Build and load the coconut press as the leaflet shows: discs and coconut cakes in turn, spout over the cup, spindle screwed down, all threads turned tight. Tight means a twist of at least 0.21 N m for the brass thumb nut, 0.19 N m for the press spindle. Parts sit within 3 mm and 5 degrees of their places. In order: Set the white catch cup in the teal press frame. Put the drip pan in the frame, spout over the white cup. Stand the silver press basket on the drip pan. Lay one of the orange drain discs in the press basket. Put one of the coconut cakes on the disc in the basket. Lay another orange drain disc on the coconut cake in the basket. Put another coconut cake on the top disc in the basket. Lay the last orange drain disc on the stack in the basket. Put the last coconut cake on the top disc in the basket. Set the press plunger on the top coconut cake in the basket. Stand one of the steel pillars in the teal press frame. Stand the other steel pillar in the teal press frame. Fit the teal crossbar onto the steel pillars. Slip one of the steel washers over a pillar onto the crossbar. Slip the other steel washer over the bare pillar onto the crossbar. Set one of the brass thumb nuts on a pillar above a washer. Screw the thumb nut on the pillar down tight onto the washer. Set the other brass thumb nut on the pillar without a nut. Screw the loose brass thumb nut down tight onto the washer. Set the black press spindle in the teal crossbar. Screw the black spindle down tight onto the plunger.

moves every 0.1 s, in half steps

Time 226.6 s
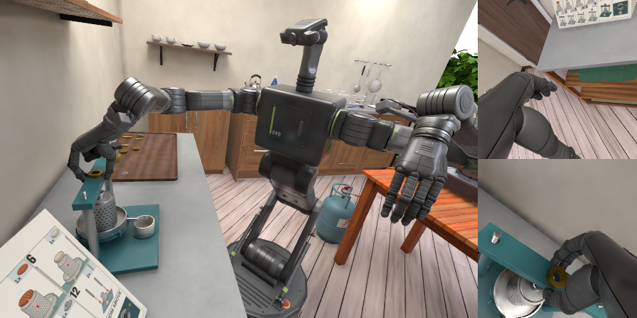C525 R421582375501600500404501471031t515523624i523569625m506569625r490542556l479540553e445549461 L588561350500600500560500580096t515512623i521394624m504394625r487393622l472396602e673545387

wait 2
R501498503t500509498i500496499m500495498l500499501
Rt499500500i500499500m500499500l500500501
Rt500499500i500501500m500501500l500501500
Rt500499500i500502500m500502500l500501500
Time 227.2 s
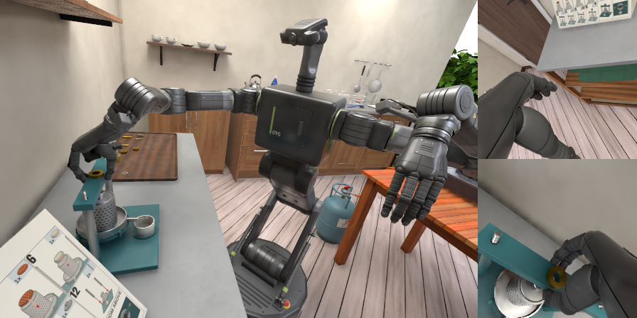C525 R421582375501600500404501471034t515521624i523570625m507570626r490542556l479540554e445549461 L588561350500600500560500580096t515512623i521394624m504394625r487393622l472396602e673545387

Rt500499500i500502500m500502500
Rt500498500i500503500m500503500
Rt500492500i500508500m500508500r500499504l501500502
Ri500508500m500508500
Rr500497504l500500502
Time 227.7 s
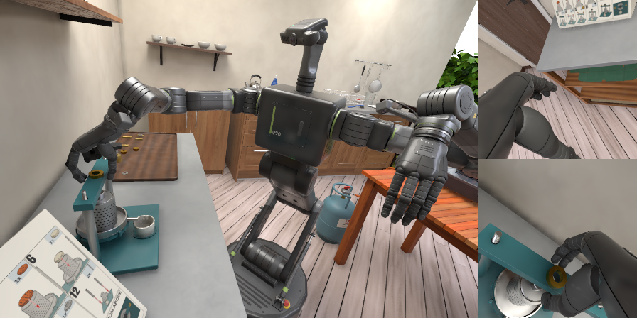C525 R421582375501600500404501471048t515515624i523578625m507578626r490542559l479540555e445549461 L589561350500600500560500580096t515512623i521394624m504394625r487393622l472396602e673545387

R498498504r500499505l500500502
hold
Rr500501503l500500502
R499490502r500500502
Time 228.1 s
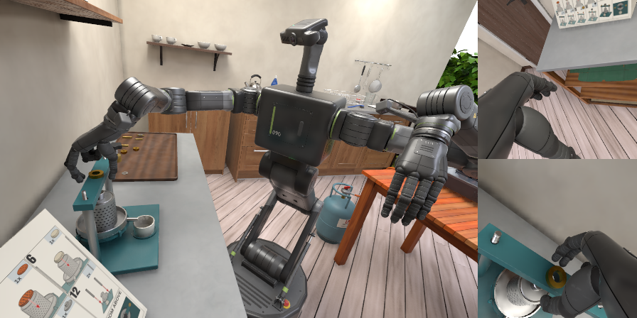C525 R421582375501600500404501471052t515513624i523580625m507580626r490541564l478540557e445549461 L589561350500600500560500580096t515512623i521394624m504394625r487393622l472396602e673545387

R499478502r500500502l500500502
R501470503
R500474504r500500501l501500501
R500484504
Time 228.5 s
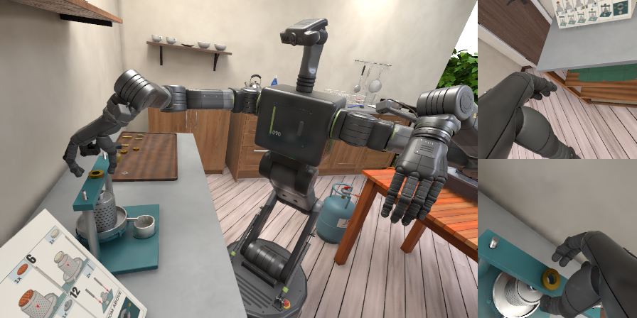C525 R421577375501600500404501471052t515513624i523580625m507580626r490540566l478540559e446547460 L589561350500600500560500580096t515512623i521394624m504394625r487393622l472396602e673545387

Rl501499501
R499496502
hold
R499498502
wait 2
R498500504
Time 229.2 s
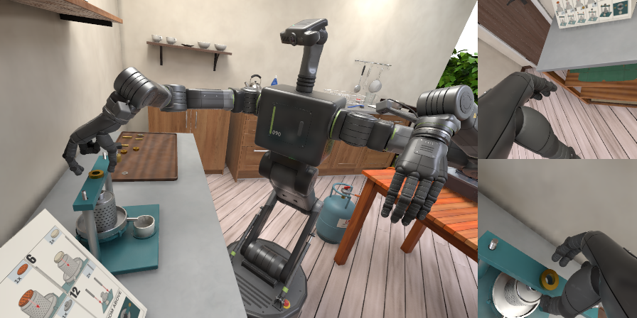C525 R421577375501600500404501471052t515513624i523580625m507580626r490540566l479539560e446547460 L589561350500600500560500580096t515512623i521394624m504394625r487393622l472396602e673545387

hold
hold
R499498502
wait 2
Rt500498501i499504501m499495498
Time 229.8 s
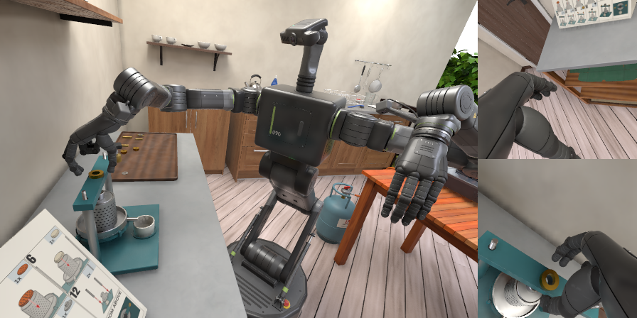C525 R421577375501600500404501471052t515513624i523580625m507580626r490540566l479539560e446547460 L589561350500600500560500580096t515512623i521394624m504394625r487393622l472396602e673545387

Rt500490501i497513501m498479487
Rt501482500i495520500m499467468
Rt500479498i494519498m500471460
Rt500485498i494512497m501485468
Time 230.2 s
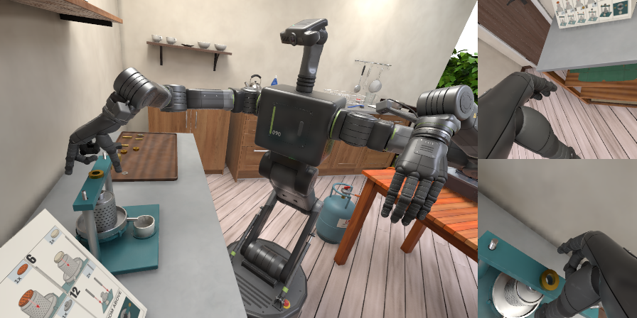C525 R421577375501600500404501471066t515492624i517603625m505545588r490540566l479539560e446547460 L589561350500600500560500580096t515512623i521394624m504394625r487393622l472396602e673545387

Rt500492498i497505498
Rm501498493
Rm501500495
Rm500501496
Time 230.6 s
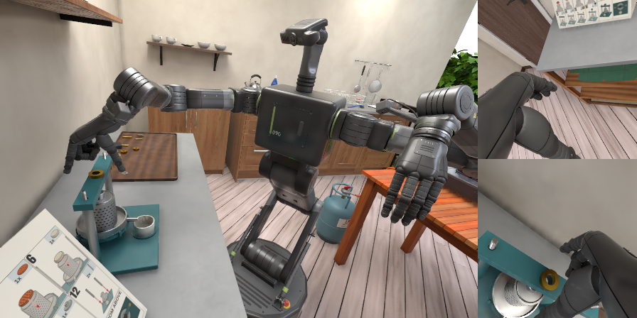C525 R421577375501600500404501471071t515488623i515605624m506542577r490540566l479539560e446547460 L589561350500600500560500580096t515512623i521394624m504394625r487393622l472396602e673545387

hold
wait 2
R497486512t500509501i500496501
R494474526t500515501i500490501
R484476554t500515499i500488501
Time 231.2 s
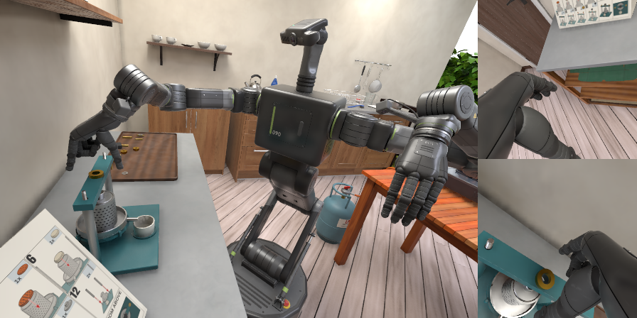C525 R420575376501600500404501471064t515493624i515601625m506543575r490540566l479539560e445546462 L589561350500600500560500580096t515512623i521394624m504394625r487393622l472396602e673545387

R476488583t500512494i500491499e464498574
R470502602t500512486i499490490
R469512609t501511485i500489484
R469524610t501509489i501490484
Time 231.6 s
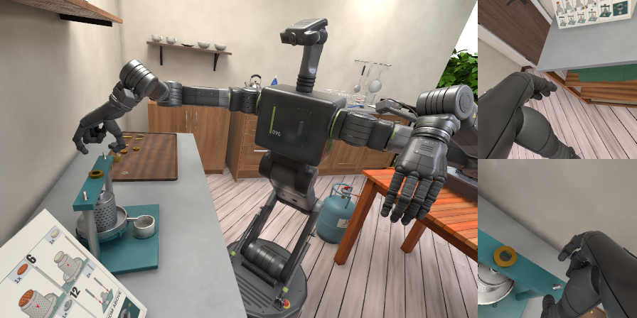C525 R415575396500600499404500471034t516513612i515582617m506543575r490540566l479539560e437548480 L588561350500600500560500580096t515512623i521394624m504394625r487393622l472396602e673545387

R469528610i501490491
R468532606t500506498i500496497
R469534604500502500500i500496499
R469540604t500502499e504506608
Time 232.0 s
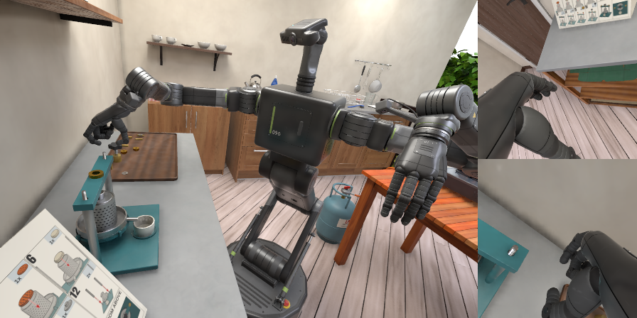C525 R408581419500600499404500471023t516521607i516574608m506543575r490540566l479539560e435552503 L588561350500600500560500580096t515512623i521394624m504394625r487393622l472396602e673545387

R469544604t500505498i501494498m500500498r500500498l500501498e511500607
R470548602t500501500i500498500m501500500r499500500l500500499
R471550599t500502499i500496499m500500499r500500499l500500499
R473556595t501498501i500502501m500500501r500500501l500500501
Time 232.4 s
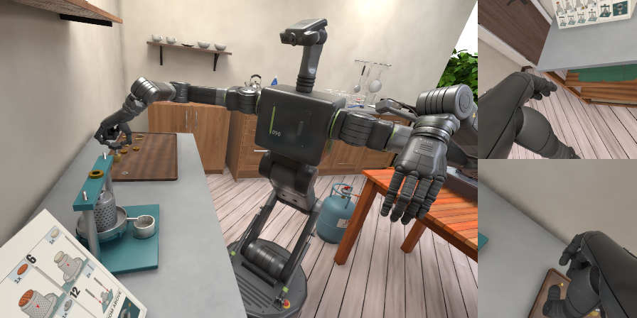C525 R402592440500600499404500472018t516524606i517570607m506543574r490540565l479539559e438552525 L588561351500600500560500580096t515512623i521394624m504394625r487393622l472396602e673545387

R474564591
R475572585500502500500t500499501
R476578577
R481584561
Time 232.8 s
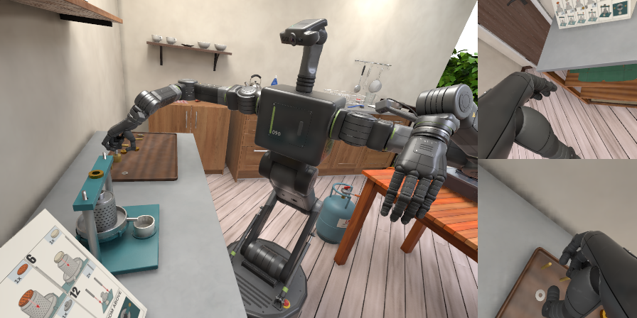C525 R396607458501600499404500473020t517522607i517572607m506544574r490540566l479539560e445551541 L588561351500600500560500580096t515512623i521394624m504394625r487393622l472396602e673545387

R486588548
R492580529
R495566513
R499544502502500501500
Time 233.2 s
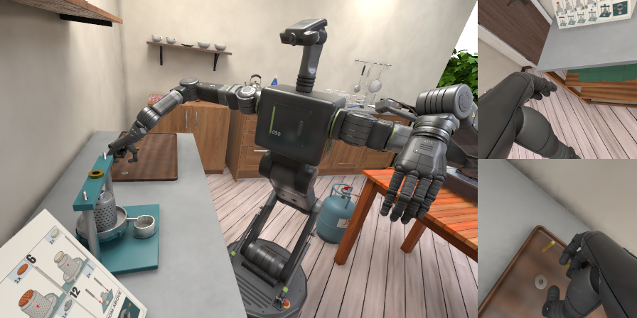C525 R394623466501600499404500473020t517523607i517572607m506544574r490540566l479539560e446551543 L588561351500600500560500580096t515512623i521394624m504394625r487393622l472396602e673545387

R500524500
R501508498
hold
hold
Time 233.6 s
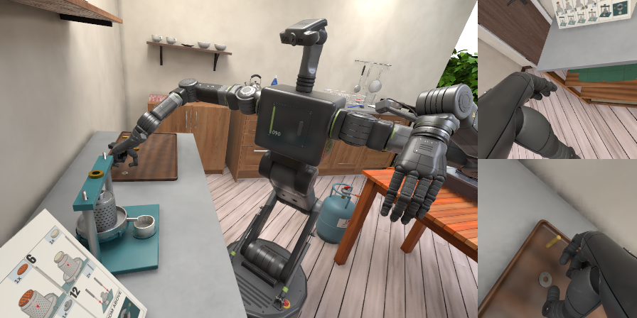C525 R394627466500600500404500473020t517523607i517572607m506544574r490540566l479539560e445552542 L588561351500600500560500580096t515512623i521394624m504394625r487393622l472396602e673545387

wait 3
R500498496
hold
R500498496
hold
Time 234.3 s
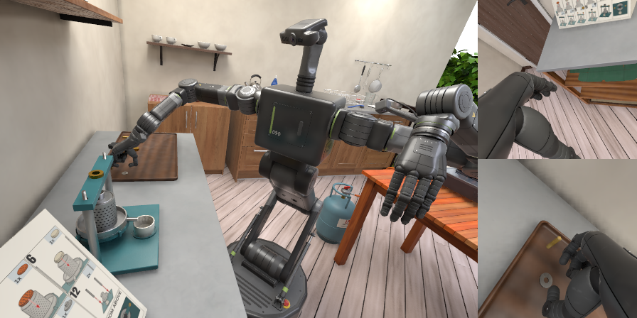C525 R394627465500600500404500473020t517523607i517572607m506544574r490540566l479539560e445552542 L588561351500600500560500580096t515512623i521394624m504394625r487393622l472396602e673545387

hold
R500512500
R500524500
R502532501
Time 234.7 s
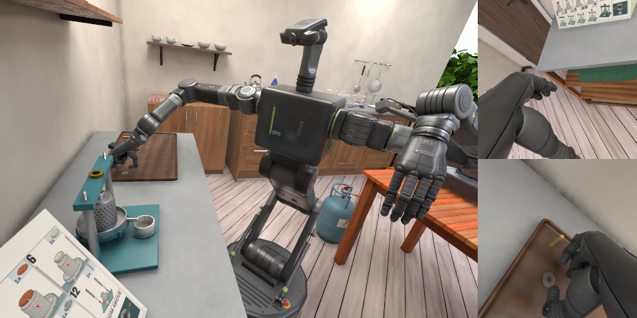C525 R394629465500600500404500473020t517523607i517572607m506544574r490540566l479539560e445553541 L588561351500600500560500580096t515512623i521394624m504394625r487393622l472396602e673545387

R500532500
R500524500
R500514500
R500506500500502500500
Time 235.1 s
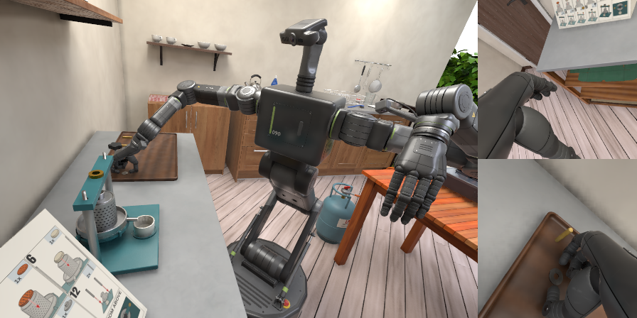C525 R394635465500600500404500473020t517523607i517572607m506544574r490540566l479539560e444555540 L588561351500600500560500580096t515512623i521394624m504394625r487393622l472396602e673545387

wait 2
Rt500499500
Rt501503500i500498501
Rt501505500i500496501
hold
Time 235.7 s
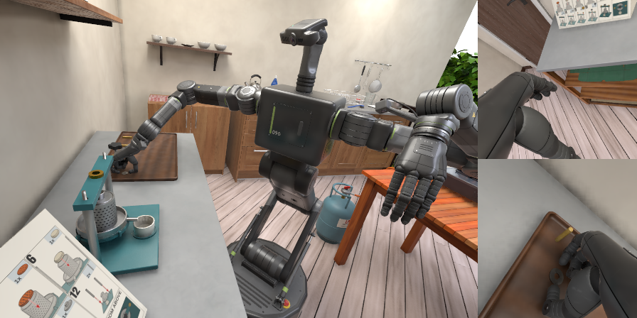C525 R394635465500600500404500473017t517525607i517570607m506544574r490540566l479539560e444555540 L589561351500600500560500580096t515512623i521394624m504394625r487393622l472396602e673545387

Ri500495501
Ri501495500
Rt500501500i501495500
Rt500502500i501495500
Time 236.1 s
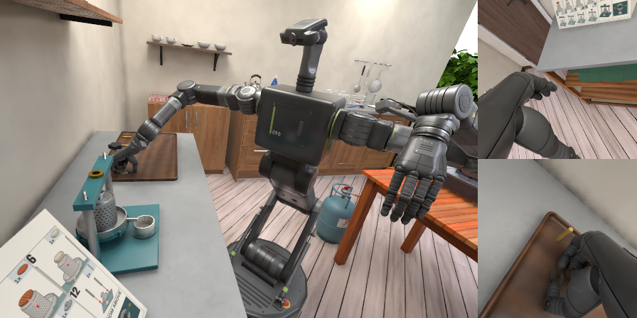C525 R394635465500600500404500473011t518528606i518565607m506543574r490540566l479539560e444555540 L589561351500600500560500580096t515512623i521394624m504394625r487393622l472396602e673545387

Rt500503500i500496501
Rt500503500i500496501
Rt500500499i500499500
Rt500502498i500497498m500500498r500500498l500500498
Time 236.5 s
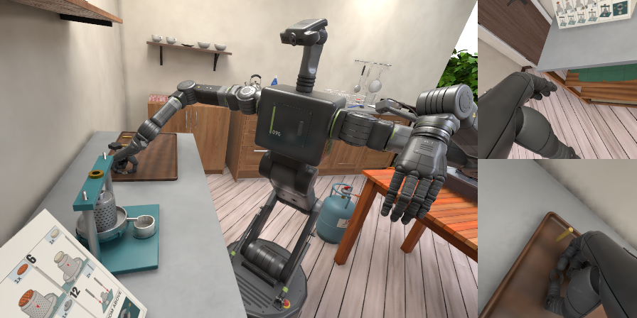C525 R394634465500600500404500473009t517529607i518562608m506543574r490540566l479539560e444555540 L589561351500600500560500580096t515512623i521394624m504394625r487393622l472396602e673545387

Rt500503498m500500497r500500497
Rt501504499i501496499m500500497l501500497
Rm500500497r500500497
Rm500500497r500500497l501501498
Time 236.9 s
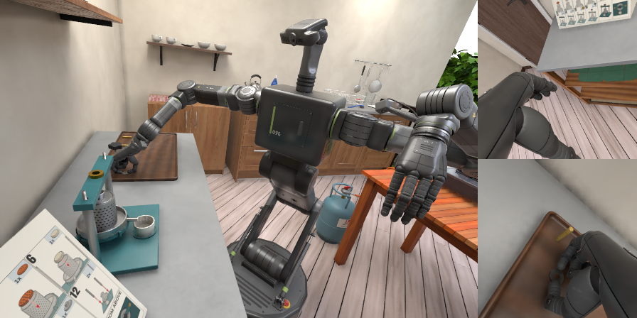C525 R394635465500600500404500473009t518530607i518563608m506544571r490540563l479539557e444555540 L589561351500600500560500580096t515512623i521394624m504394625r487393622l472396602e673545387

Rt500503498m500500497l500500498
Rm500500497r500500497l500500498
R498500499
R498492499m500500497r500501498l500501498
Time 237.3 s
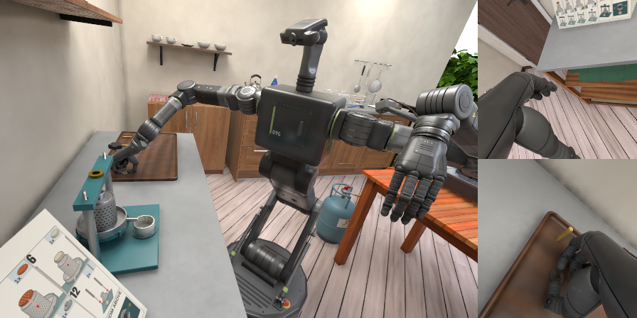C525 R394635465500600500404500473008t518530607i518563608m506544567r490540559l479540554e444555540 L589561351500600500560500580096t515512623i521394624m504394625r487393622l472396602e673545387

R501480498
R502462494
R509450489i500495497m500501499r500501499l500501499
R519442475
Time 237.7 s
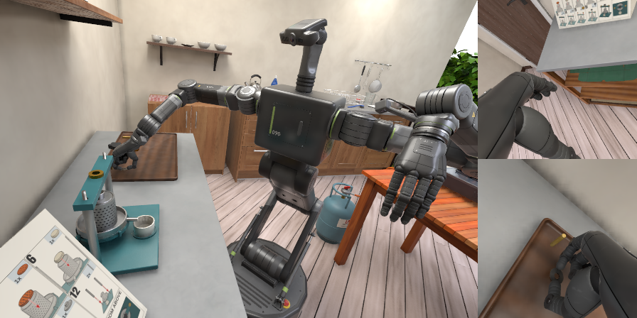C525 R395628464500600500404500474008t518530607i518563608m506544565r490541558l478541553e445553541 L588561351500600500560500580096t515512623i521394624m504394625r487393622l472396602e673545387

R526434463
R534426449
R541422439
R545422430e480498461
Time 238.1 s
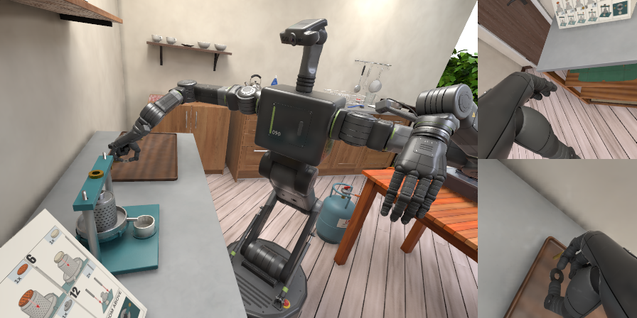C525 R402613455500600500404500473009t518530607i518563608m506545564r490542558l478541552e443553538 L588561351500600500560500580096t515512623i521394624m504394625r487393622l472396602e673545387

R542424427500498500500e477500451
R540424421500492500500
R541430418501486498500
R540430415501482498500
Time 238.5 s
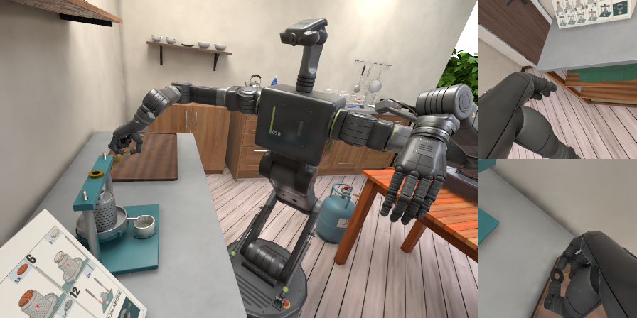C525 R411597439500600500405500468009t518530607i518563608m506545564r490542558l478541552e439553526 L588561351500600500560500580096t515512623i521394624m504394625r487393622l472396602e673545387

R538434414500480500500
R536436409500478500500
R534440408500478500500
R532442403500478500500e492484412
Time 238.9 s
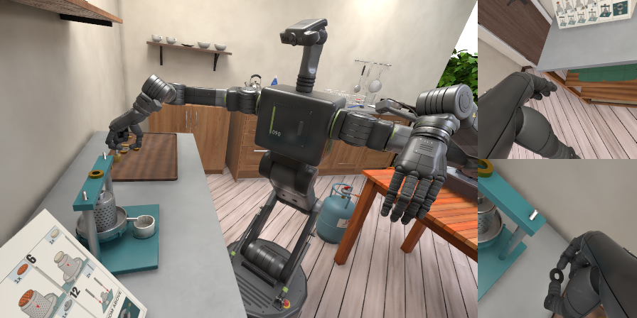C525 R419584420501600500411501454009t518530607i518563608m506545564r490542558l478541552e435553509 L588561350500600500560500580096t515512623i521394624m504394625r487393622l472396602e673545387

R528448403500478500500e498480408
R528450399500478500500e504482404
R524454397498480499500e509480406
R521458394497482501500
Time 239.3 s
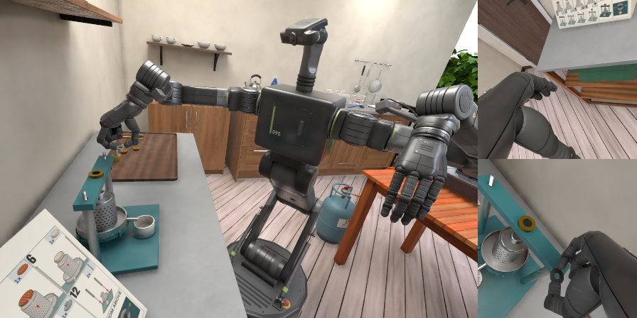C525 R425573399501600501419501441009t518530607i518563608m506545564r490542558l478541552e436548488 L588561350500600500560500580096t515512623i521394624m504394625r487393622l472396602e673545387

R519464393499484502500
R515470391
R510478389498496499500
R505488391
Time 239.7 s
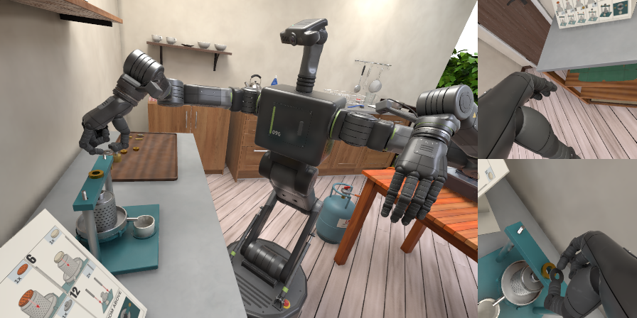C525 R428568378501600501424501435009t518530607i518563608m506545564r490542558l478541552e443544466 L588561350500600500560500580096t515512623i521394624m504394625r487393622l472396602e673545387

R501498394
R498512408
R493524425
R491532450
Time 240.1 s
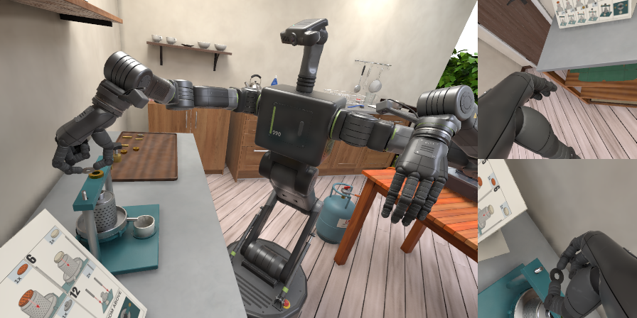C525 R429569357502600501424502435009t518530607i518563608m506545564r490542558l478541552e456541447 L589561350500600500560500580096t515512623i521394624m504394625r487393622l472396602e673545387

R493536475
R494532493
R496522500
R498510504
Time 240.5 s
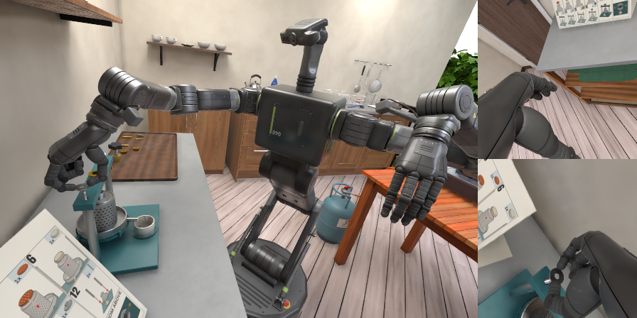C525 R428576351501600500424501435009t518530607i518563608m506545564r490542558l478541552e458544444 L588561350500600500560500580096t515512623i521394624m504394625r487393622l472396602e673545387

hold
hold
hold
hold
Rt499502499i501494497r499501499
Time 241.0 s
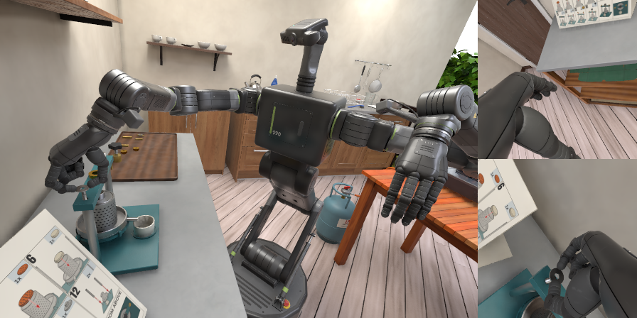C525 R428576351501600500424501435009t518530607i518563608m506545564r490542558l478541552e458544444 L589561350500600500560500580096t515512623i521394624m504394625r487393622l472396602e673545387

R498498504
R500498506
R500496506
hold
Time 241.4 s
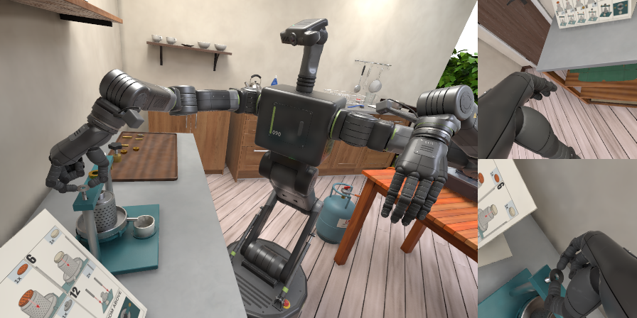C525 R428576352501600500424501435009t517529607i518562607m506545564r490542557l478542552e457544445 L589561350500600500560500580096t515512623i521394624m504394625r487393622l472396602e673545387

hold
R498498504
R498500504
R498502504
R499502502
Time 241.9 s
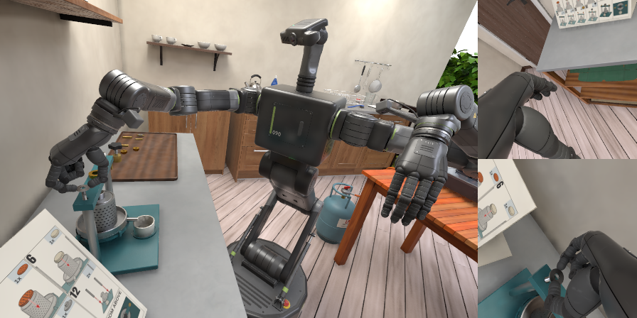C525 R428577352501600500424501435009t517529607i518562607m506545564r490542557l478542552e457545445 L589561350500600500560500580096t515512623i521394624m504394625r487393622l472396602e673545387

R501502503
R501502503
hold
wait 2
R499498502
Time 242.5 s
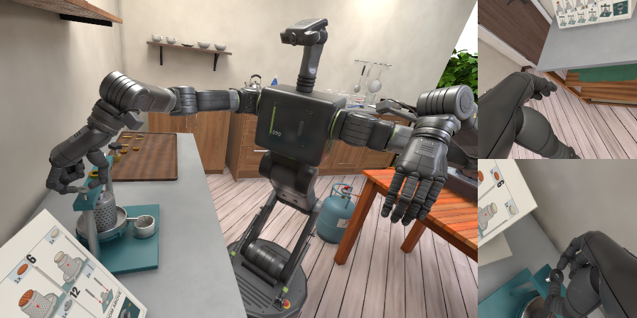C525 R428577352501600500424501435009t517529607i518562607m506545564r490542557l478542552e457545445 L588561350500600500560500580096t515512623i521394624m504394625r487393622l472396602e673545387

hold
hold
R501500503
R501504503
hold
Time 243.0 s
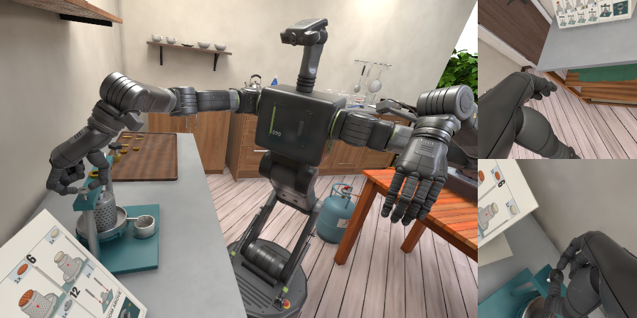C525 R428578351501600500424501435009t517529607i518562607m506545564r490542557l478542552e457545445 L589561350500600500560500580096t515512623i521394624m504394625r487393622l472396602e673545387

R498502504
hold
hold
R499496502
hold
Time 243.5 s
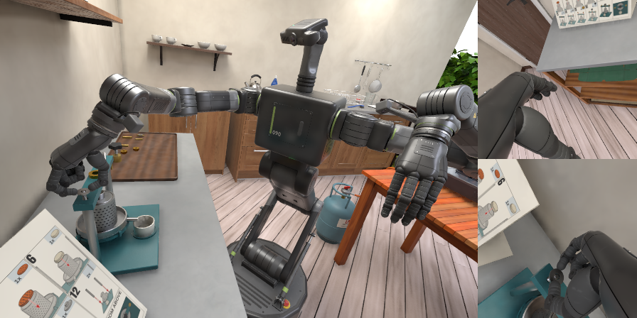C525 R428579351501600500424501435009t517529607i518562607m506545564r490542557l478542552e457546445 L588561350500600500560500580096t515512623i521394624m504394625r487393622l472396602e673545387

hold
R501504503e499496502
R500510504
R498514504
